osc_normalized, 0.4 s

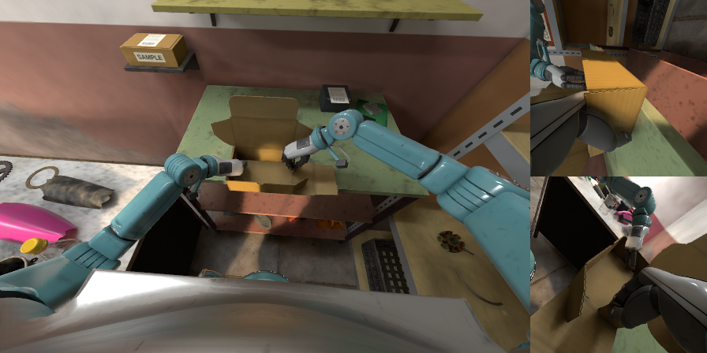R 506 -66 848, 11 0 -99, 2 100 0, 0, tips 16 39 123, 21 50 124, 3 51 125. L 515 142 822, 70 10 -71, -9 99 5, 5, tips 18 -36 124, 20 -56 124, 4 -57 125. Base. Head 4 57. Camera 140 5 1340, 54 4 -84, 7 -100 0

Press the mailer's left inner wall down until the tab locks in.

[-0.004, 0.001, -0.016, 0.004, 0.004, 0.002, 1.00, 0.000, 0.000, 0.000, 0.000, 0.000, 0.000, 0.000, 0.000, 0.000, 0.000, 0.000, 0.000, 0.000, 0.000, 0.000, 1.00, 0.000, 0.000, 0.000, 0.000, 0.000, 0.000, 0.000, 0.000, 0.000, 0.000, 0.000, 0.000, 0.000, 0.000]
